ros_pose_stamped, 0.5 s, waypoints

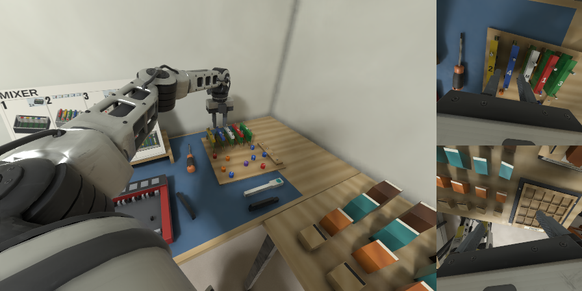R 295 -407 248, 0 0 -100, 0 -100 0, 110. L 573 440 118, 0 0 -100, 85 -53 0, 36. Base. Head 40 37. Camera 106 56 455, 61 51 -61, 64 -77 0
right_pose: {position: {x: 0.2955, y: -0.4067, z: 0.2481}, orientation: {x: 1.000, y: 0.000, z: 0.000, w: 0.000}}
right_gripper: {position: 0.1100}
left_pose: {position: {x: 0.5727, y: 0.4402, z: 0.1185}, orientation: {x: -0.875, y: -0.483, z: 0.001, w: 0.002}}
left_gripper: {position: 0.0363}
base: {forward: 0.0000, left: 0.0000, turn_left: 0.000}
head: {pan: 0.699, tilt: 0.650}

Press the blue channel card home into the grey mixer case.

right_pose: {position: {x: 0.2957, y: -0.4065, z: 0.2483}, orientation: {x: 1.000, y: 0.000, z: 0.000, w: 0.000}}
left_pose: {position: {x: 0.5717, y: 0.4398, z: 0.0786}, orientation: {x: -0.877, y: -0.480, z: -0.001, w: -0.001}}
base: {forward: -0.0003, left: -0.0001, turn_left: 0.000}
